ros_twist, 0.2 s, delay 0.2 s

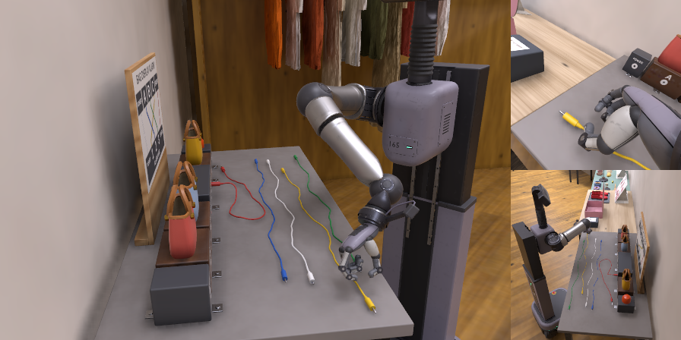R 540 138 41, 25 41 -88, 86 -51 0, 13, tips 14 21 90, 15 58 91, 6 36 63, -8 33 55. Base. Camera 1209 509 562, -66 -66 -35, -70 72 -4

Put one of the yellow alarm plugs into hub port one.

twist: {linear: {x: 0.027, y: 0.039, z: -0.086}, angular: {x: 0.00, y: 0.00, z: 0.00}}
gripper: {position: 0.013}
thumb: {thumb_x: 0.000, thumb_y: 0.000, thumb_z: 0.000}
index: {index_x: 0.000, index_y: 0.000, index_z: 0.000}
middle: {middle_x: 0.000, middle_y: 0.000, middle_z: 0.000}
ring: {ring_x: 0.000, ring_y: 0.000, ring_z: 0.000}
cmd_vel: {linear: {x: 0.000, y: 0.000}, angular: {z: 0.00}}
